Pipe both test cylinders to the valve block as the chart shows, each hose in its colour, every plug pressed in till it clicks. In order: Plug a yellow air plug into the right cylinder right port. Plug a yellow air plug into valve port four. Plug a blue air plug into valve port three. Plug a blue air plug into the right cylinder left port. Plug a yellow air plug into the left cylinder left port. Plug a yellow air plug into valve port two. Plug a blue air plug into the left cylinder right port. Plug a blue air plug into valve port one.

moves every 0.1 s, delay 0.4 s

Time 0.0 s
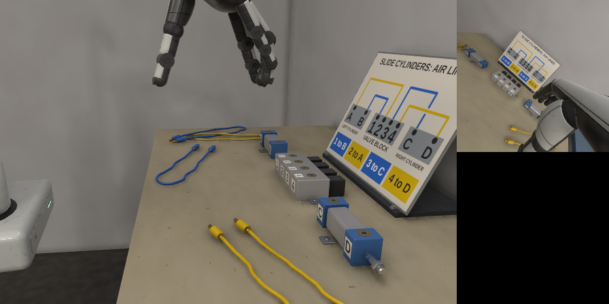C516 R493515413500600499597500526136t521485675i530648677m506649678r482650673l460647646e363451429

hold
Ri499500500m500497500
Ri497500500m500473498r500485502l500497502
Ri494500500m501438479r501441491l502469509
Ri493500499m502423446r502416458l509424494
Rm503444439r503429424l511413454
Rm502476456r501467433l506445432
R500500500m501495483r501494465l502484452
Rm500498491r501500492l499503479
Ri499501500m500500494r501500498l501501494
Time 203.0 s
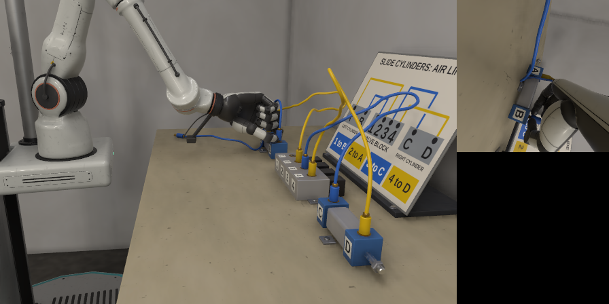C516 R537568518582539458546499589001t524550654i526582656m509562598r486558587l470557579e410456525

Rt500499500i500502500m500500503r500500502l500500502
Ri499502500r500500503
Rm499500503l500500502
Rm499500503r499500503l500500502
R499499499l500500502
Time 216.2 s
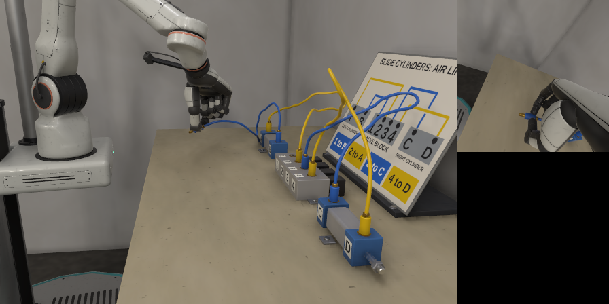C516 R482564518502600500532499595000t524551654i527580657m509564589r486561579l469559572e394452524

R531493476492500477500
R532494479493501477500
R533495481493501478500
R534498485493502479500
R535501487493503480500
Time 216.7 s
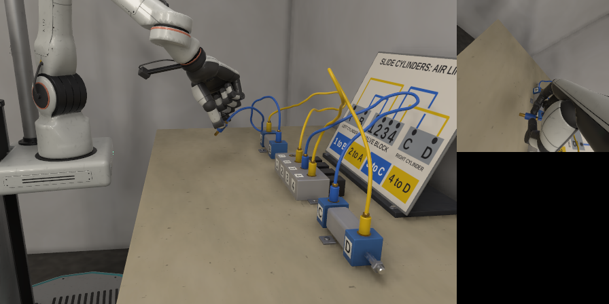C516 R502557500547587486528500596000t523551654i527580657m509564589r486561579l469559572e390452524

R536503489493504481500
R536505491493505483500
R534507492493506486500
R530508492494507488500
R524508492495507490500
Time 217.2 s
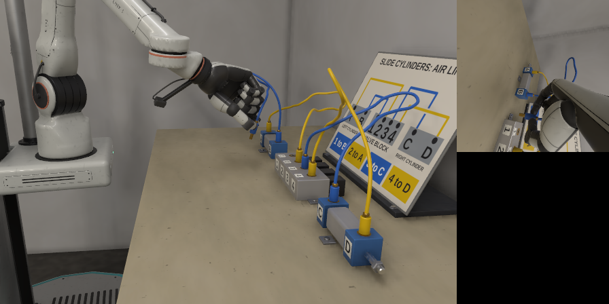C516 R521555492572565476531500595000t523551654i527580657m509564589r486561579l469559572e394452521

R518508492496506492500
R513507494497505494500
R509505495498504496500
R506503497499503498500
R503501498t504521490i503480489
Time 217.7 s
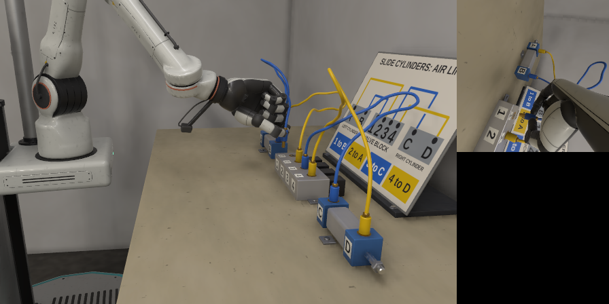C516 R539558486581544461543503590000t523551654i527580657m509564589r486561579l469559572e407456516

Rt503516492i502484491m500501499r500501499
R499500500499500499500t503512495i502488494m500501498r500501498l500501499
Rt503511496i502489495m500501499r500501499
Rt503511495
Rm500499501l501499501
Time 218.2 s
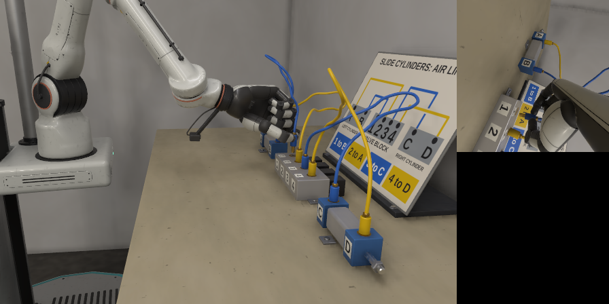C516 R542560484580541456547503588000t523551655i526580657m509564588r486561579l469559572e410457515

hold
hold
hold
Rm500500501r499500501
hold
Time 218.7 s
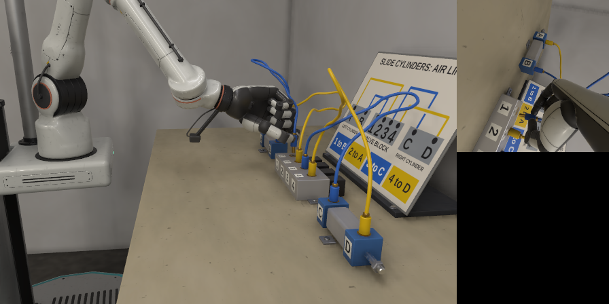C516 R542560484581540456547503588000t523550655i526580657m509564588r486562578l469560571e410457515

hold
hold
hold
hold
hold
hold
